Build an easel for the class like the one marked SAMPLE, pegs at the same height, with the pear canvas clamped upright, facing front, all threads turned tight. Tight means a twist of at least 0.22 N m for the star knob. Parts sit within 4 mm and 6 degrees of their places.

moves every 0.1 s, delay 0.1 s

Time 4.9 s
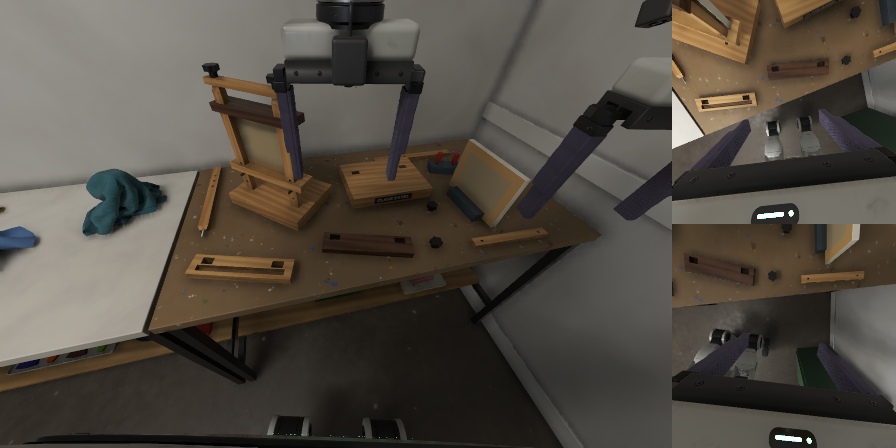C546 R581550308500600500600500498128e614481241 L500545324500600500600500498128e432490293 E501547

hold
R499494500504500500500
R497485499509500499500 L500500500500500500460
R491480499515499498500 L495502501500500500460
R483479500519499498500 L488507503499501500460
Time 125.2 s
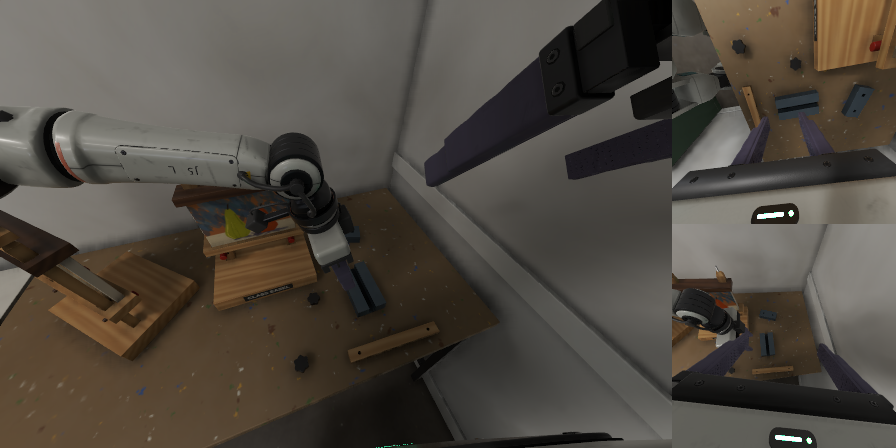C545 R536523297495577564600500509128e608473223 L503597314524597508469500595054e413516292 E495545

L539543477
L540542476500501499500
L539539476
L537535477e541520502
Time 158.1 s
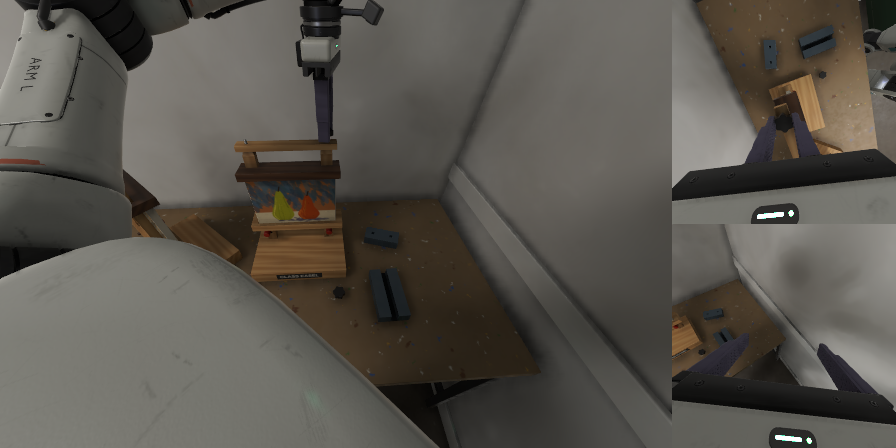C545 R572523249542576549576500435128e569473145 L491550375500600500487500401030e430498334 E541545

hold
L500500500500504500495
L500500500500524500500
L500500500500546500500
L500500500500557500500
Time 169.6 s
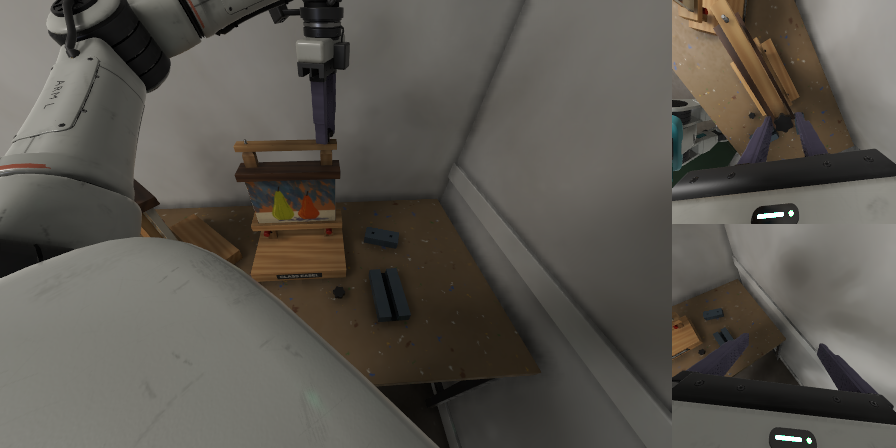C545 R572523249542576549576500435128e569473145 L491550375500600500518500598043e430505337 E541545

L500500500500442499500
L500499500500442500500
L500500500500442500500
L500500500500442500500
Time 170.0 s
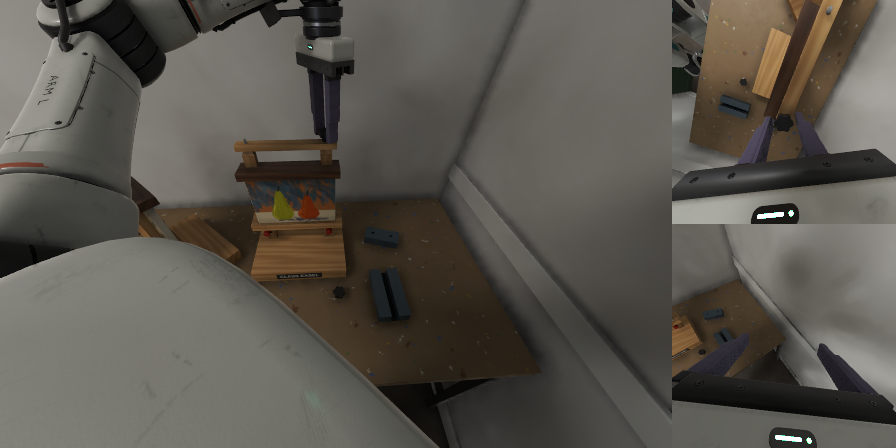C545 R572523249542576549576500435128e569473145 L491550375500600500436500577043e430503336 E541545

L500500500500442500500e500494498
L500500500500442500500
L500500500500442500500
L500500500500442500500
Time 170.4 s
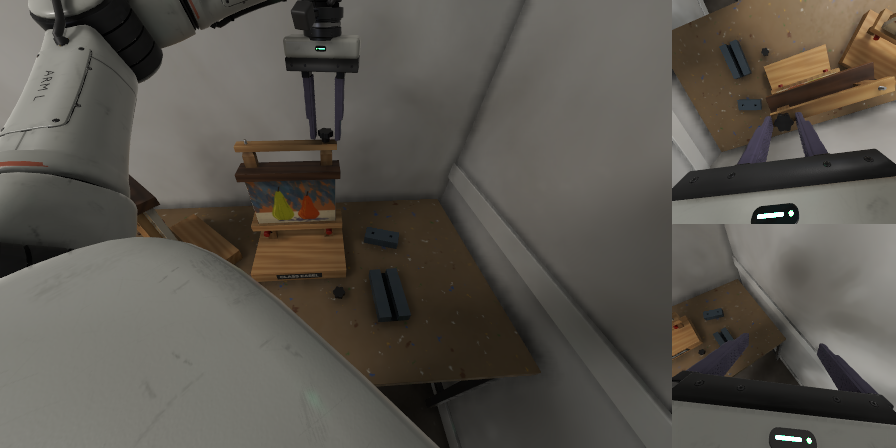C545 R572523249542576549576500435128e569473145 L491550375500600500400500500043e430501335 E541545

L500500500500443500500e500494497
L500500500500443500500
L500500500500442500500
L501500500500446500483
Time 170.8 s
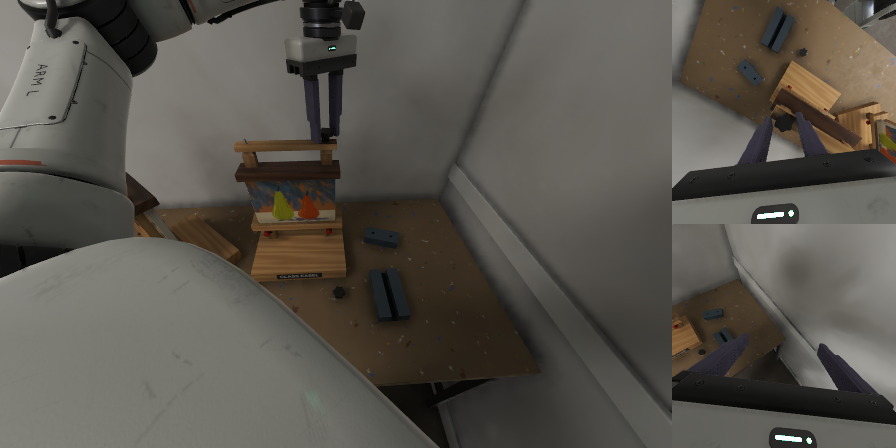C545 R572523249542576549576500435128e569473145 L491550375500600500435500424043e430499334 E541545

L500500500500466500500
hold
hold
L500500500500500500500
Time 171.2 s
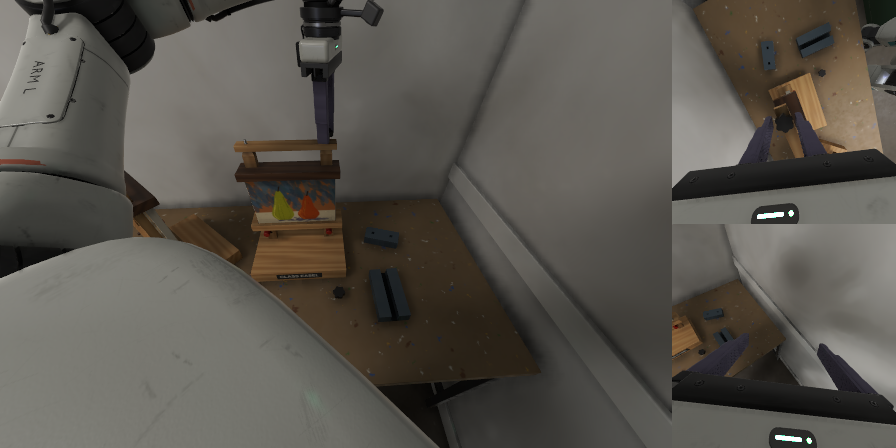C545 R572523249542576549576500435128e569473145 L491550375500600500482500402031e430499334 E541545

hold
L500500500500502500495
L500500500500508500500
L500500500500515500500
L500500500500519500500e499499499
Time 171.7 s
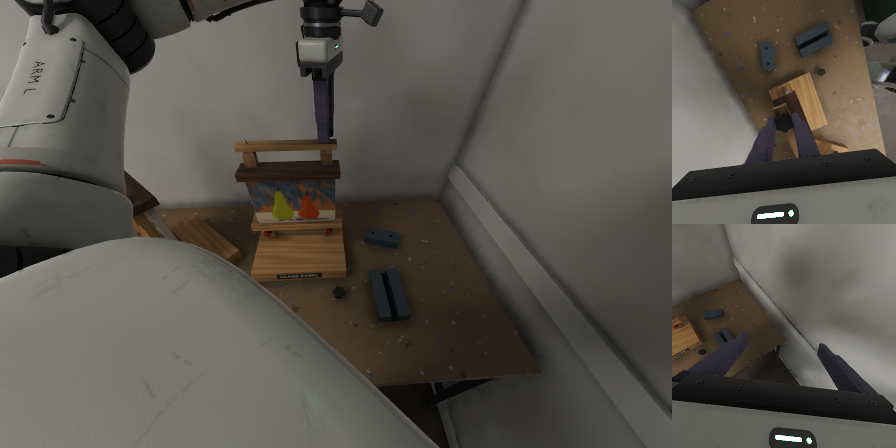C545 R572523249542576549576500435128e569473145 L491550375500600500477500403030e430499334 E541545

L500500500500520500500
L500500500500519500500
L500500500500521500500
L500500500500535500500
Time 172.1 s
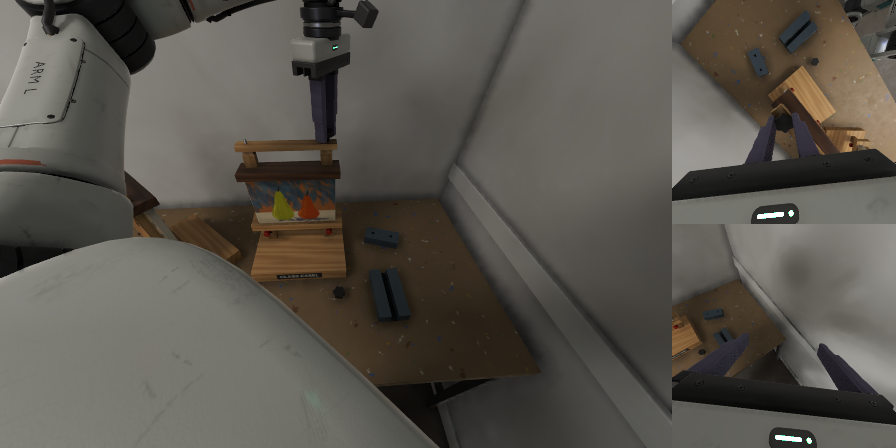C545 R572523249542576549576500435128e569473145 L491550375500600500450500413030e430499334 E541545

L500500500500550500500
L500500500500556500500
L500500500500558500500e500502501
L500500500500558500500
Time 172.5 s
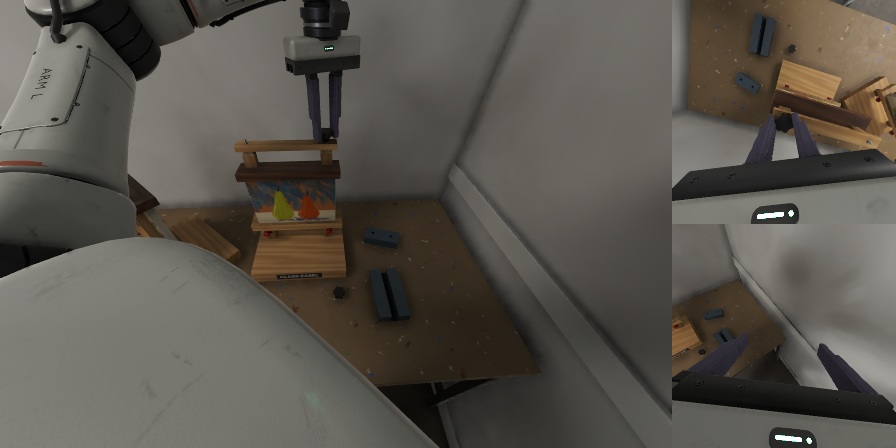C545 R572523249542576549576500435128e569473145 L491550375500600500407500463030e430501335 E541545

L500500500500558500500
L500500500500558500500
L500500500500558500500
L500500500500558500500e499502500
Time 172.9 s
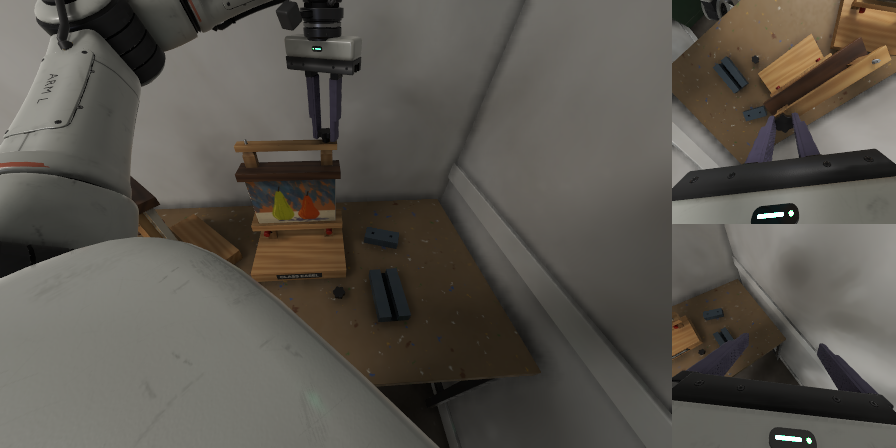C545 R572523249542576549576500435128e569473145 L491550375500600500412500548030e430503336 E541545

L500500500500558500500
L500500500500558500500
L500500500500558500500
L500500500500558500500e499502500
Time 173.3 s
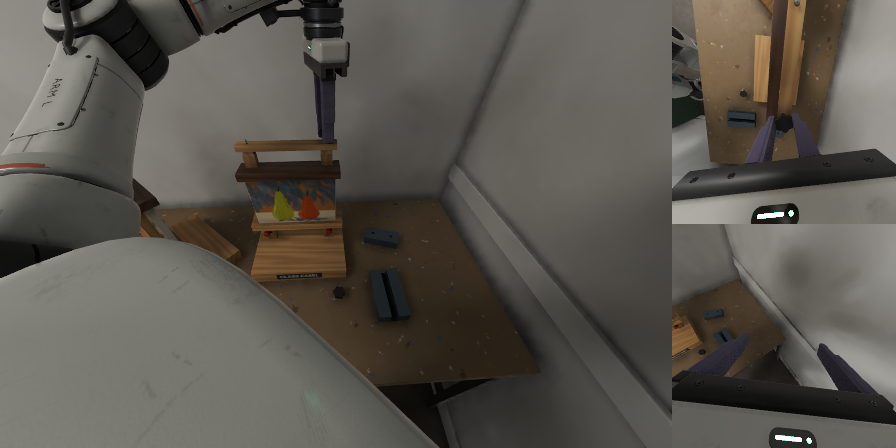C545 R572523249542576549576500435128e569473145 L491550375500600500480500598030e430504337 E541545

L500500500500558500500
L501500500500558500500
L501500500500558500500
L500500500500558500500e500502501
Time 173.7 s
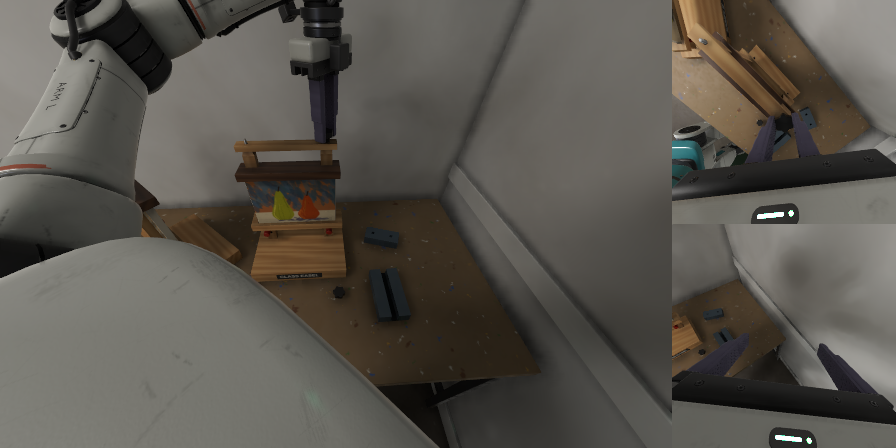C545 R572523249542576549576500435128e569473145 L491550375500600500562500578030e430506337 E541545

L500500500500558499500
L500500500500558500500
L500500500500558500500
L500500500500558500500e499501500
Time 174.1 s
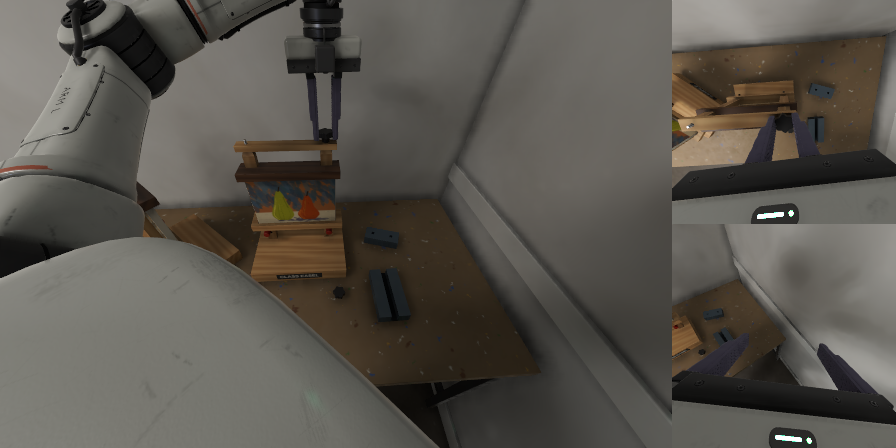C545 R572523249542576549576500435128e569473145 L491550375500600500600500503030e430507338 E541545

L500500500500554500500
L500500500500533500500
L500500500500512500500
hold
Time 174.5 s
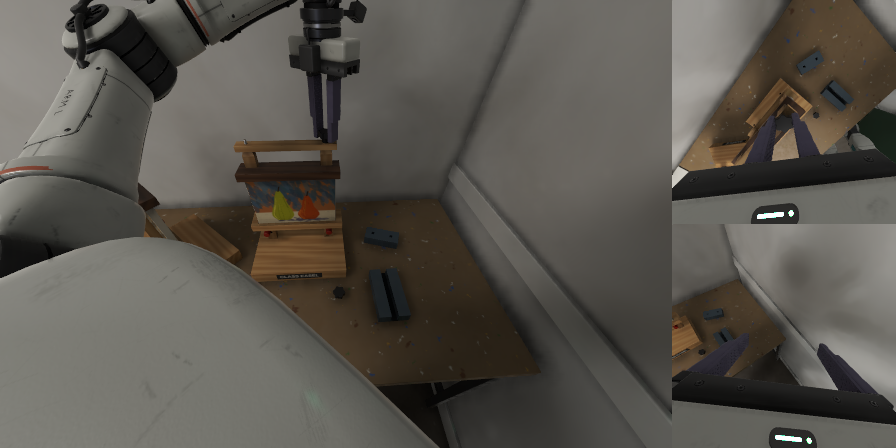C545 R572523249542576549576500435128e569473145 L491550375500600500577500436030e430508338 E541545

hold
L500500500500500500513
hold
hold
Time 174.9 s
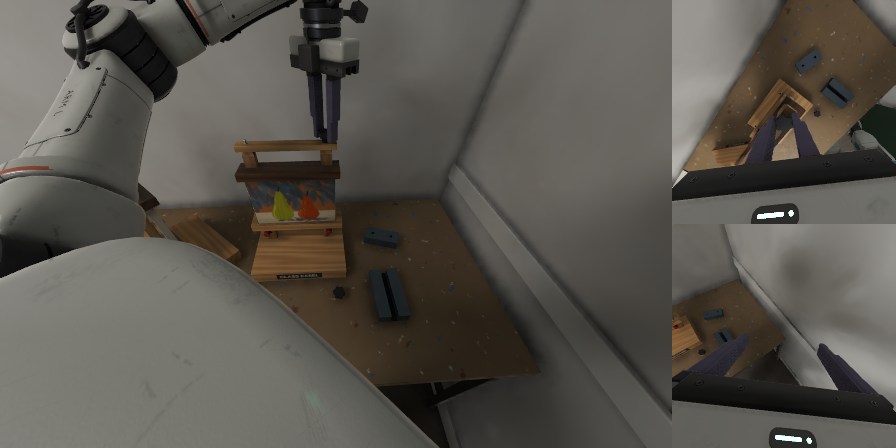C545 R572523249542576549576500435128e569473145 L491550375500600500576500435031e430508338 E541545

hold
L500500500500496500500
L500500500500475500500
L500500500500454500500
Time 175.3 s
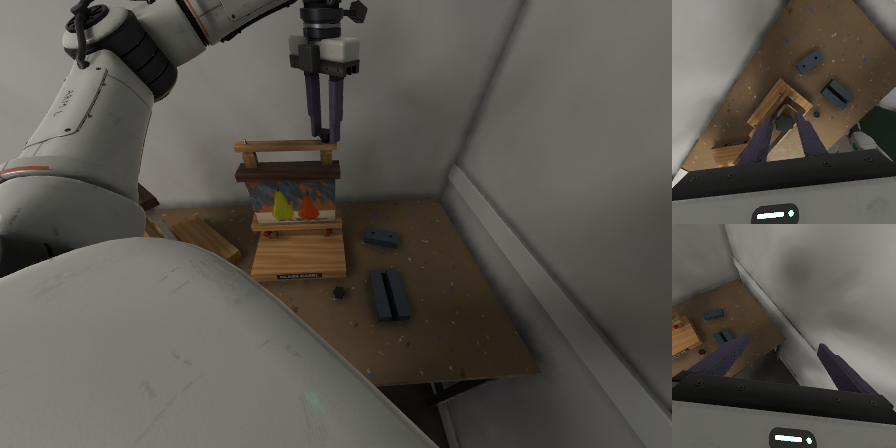C545 R572523249542576549576500435128e569473145 L491550375500600500580500440043e430508338 E541545

L500500500500444500500e500495498
L500500500500442500500
L500500500500442499500
L500500500500442499500
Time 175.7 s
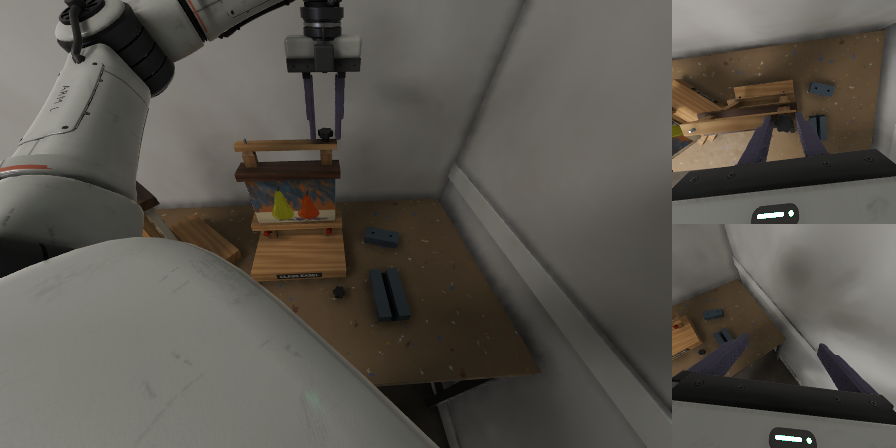C545 R572523249542576549576500435128e569473145 L491550375500600500598500519043e430506337 E541545

L500500500500442500500e500496499
L501500500500443500500
L501500500500443500500
L500500500500442500500e499496498
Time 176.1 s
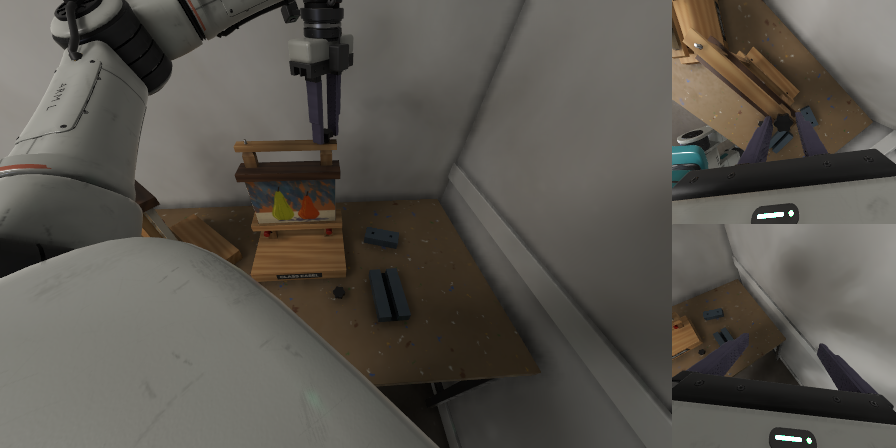C545 R572523249542576549576500435128e569473145 L491550375500600500549500587043e430506337 E541545

L499500500500442499500
L500500500500442499500
L500500500500442500500
L500500500500442500500e501494498
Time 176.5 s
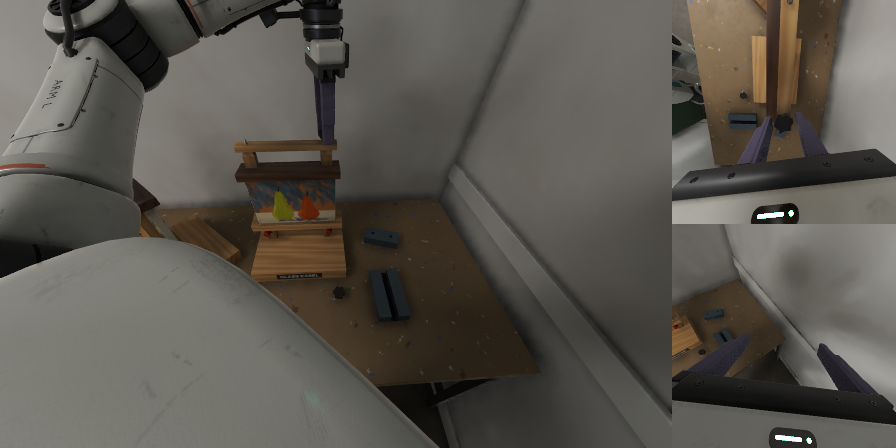C545 R572523249542576549576500435128e569473145 L491550375500600500464500593043e430505337 E541545

L500500500500442500500
L500499500500442500500
L500500500500442500500
L500500500500442500500e499495498
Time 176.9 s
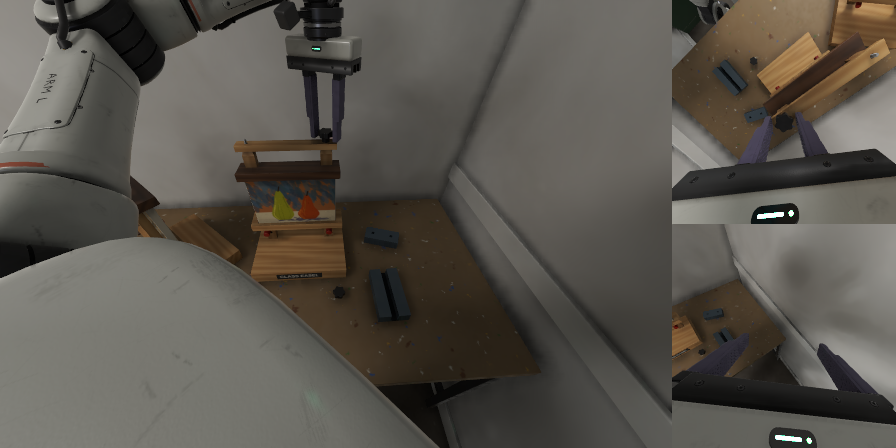C545 R572523249542576549576500435128e569473145 L491550375500600500405500532043e430502336 E541545

L500500500500443500500
L500500500500443500500
L500500500500442500500
L500500500500442500500e501493497
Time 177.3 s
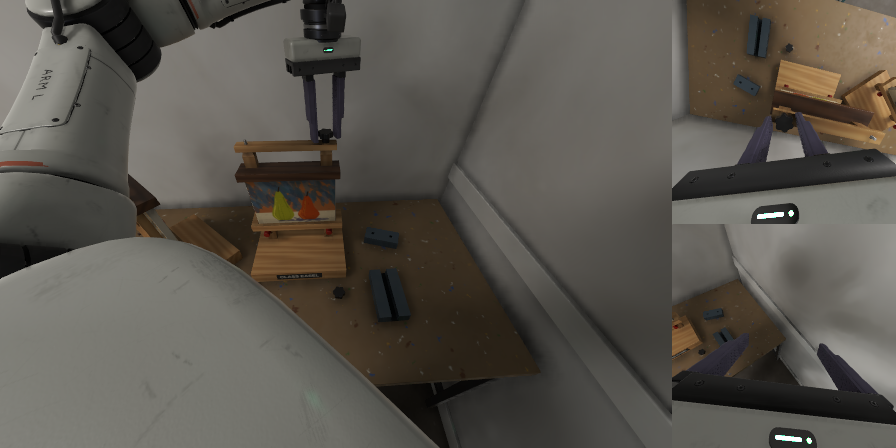C545 R572524249542576549576500435128e569473145 L491550375500600500414500449043e430501335 E541545

L500500500500442500500
L500499500500446500483
L500500500500466500500
hold
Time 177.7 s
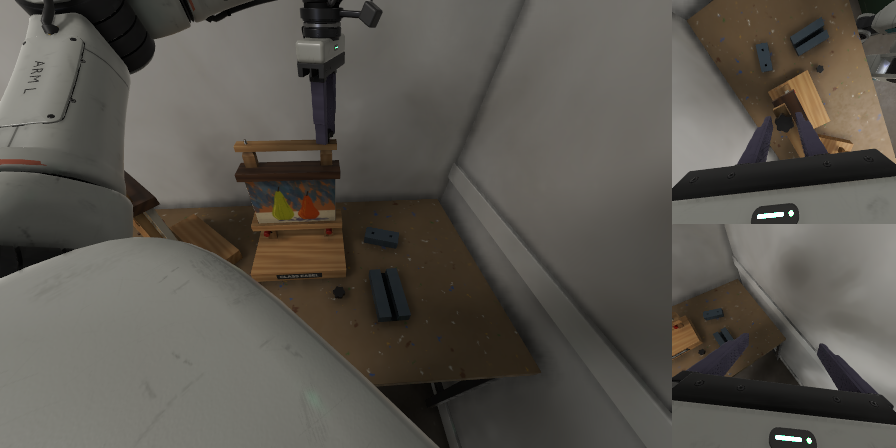C545 R572523249542576549576500435128e569473145 L491550375500600500478500403043e430499334 E541545

hold
L500500500500500500500
hold
L500500500500504500495
L500500500500522500500
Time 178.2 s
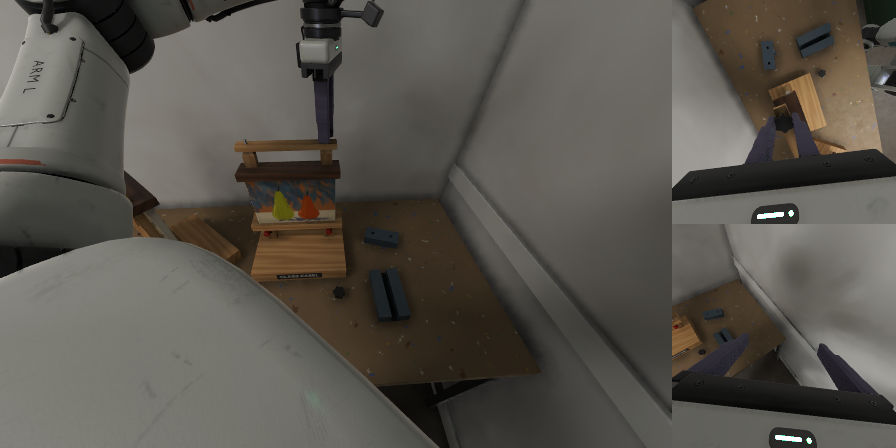C545 R572523249542576549576500435128e569473145 L491550375500600500482500402030e430499334 E541545

L499500500500542500500
L500500500500552500500e500502501
L500500500500553500500
L500500500500553500500
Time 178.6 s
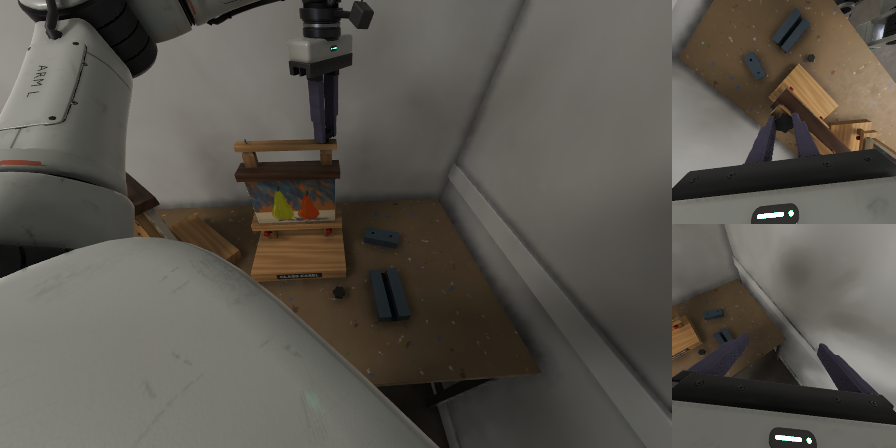C545 R572523249542576549576500435128e569473145 L491550375500600500435500424030e430500334 E541545

L500500500500553500500
L500500500500553500500
L500500500500553500500e500502501
L500500500500554500500
